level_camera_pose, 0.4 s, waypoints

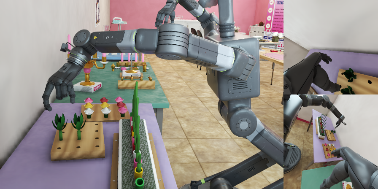R 145 105 1585, 0 100 0, -53 0 -85, 96, tips 15 -12 123, 21 106 124, 4 106 125, -13 107 122, -28 104 102. L -264 313 906, -1 100 1, 63 0 78, 81, tips 15 1 125, 24 -95 126, 6 -95 126, -9 -40 66, -21 -39 60. Base. Camera 501, 1 29 96, 100 -3 0
R536526646500600500447500415096t500500500i500500500m500500500r500500500l500500500 L434578476499600501563500578081t500500500i500500500m500500500r500500500l500500500 B500500500

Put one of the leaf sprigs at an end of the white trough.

L429587486500600500558500581081
